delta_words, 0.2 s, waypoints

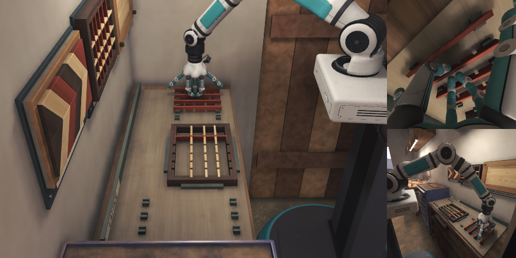R 2 829 1515, 0 100 0, 0 0 -100, 17, tips 0 -16 146, 113 -36 129, 10 14 147, -9 13 146, -113 -37 129. Base. Camera 881, 0 56 83, 100 1 0

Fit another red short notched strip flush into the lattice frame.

R down 3 near 1 cw 1 open 1t500501500i500500500m500500500r500501501l500500500 B500500500
